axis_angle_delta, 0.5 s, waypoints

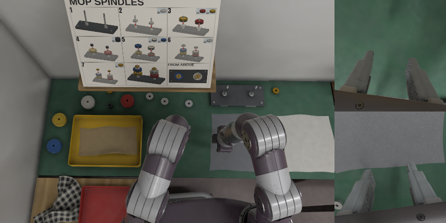R 371 -131 86, 10 0 -99, -99 12 -10, 50. L 394 43 85, 9 0 -100, 99 -13 9, 50. Base. Camera 108 96 1287, 32 -2 -95, -7 -100 -1

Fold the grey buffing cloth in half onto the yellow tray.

right position: 0.4 -12.2 -1.0; rotation: 0.01 0.98 -0.21 4.8; gripper: 5.3
left position: 0.8 -12.4 -1.2; rotation: -0.03 0.99 -0.14 4.7; gripper: 5.3
